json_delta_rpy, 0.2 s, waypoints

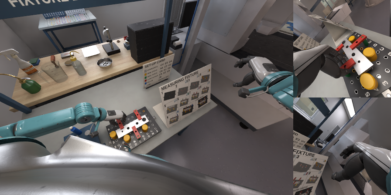R 502 -269 384, 56 0 -83, 83 0 56, 65, tips 15 6 125, 24 87 125, 7 87 126. L 284 231 92, -1 -1 -100, -71 70 0, 18, tips 15 -29 124, 24 -62 125, 7 -62 125. Base. Head 14 53. Camera 97 18 660, 58 15 -80, 25 -97 0

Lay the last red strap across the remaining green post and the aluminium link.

{"right": {"position": {"x": -0.2, "y": 0.0, "z": 0.2}, "grip": 0.69, "thumb": {"thumb_x": 0.0, "thumb_y": 0.1, "thumb_z": 0.0}, "index": {"index_x": 0.0, "index_y": -0.2, "index_z": 0.0}, "middle": {"middle_x": 0.0, "middle_y": 0.2, "middle_z": 0.0}}, "left": {"position": {"x": 0.0, "y": 0.1, "z": -4.0}, "grip": 0.03, "thumb": {"thumb_x": 0.2, "thumb_y": -8.9, "thumb_z": -2.0}, "index": {"index_x": -0.7, "index_y": 4.4, "index_z": -1.2}, "middle": {"middle_x": -0.3, "middle_y": 4.6, "middle_z": -1.7}}, "base": {"forward": 0.1, "left": -0.2, "turn_left": 0.0}}
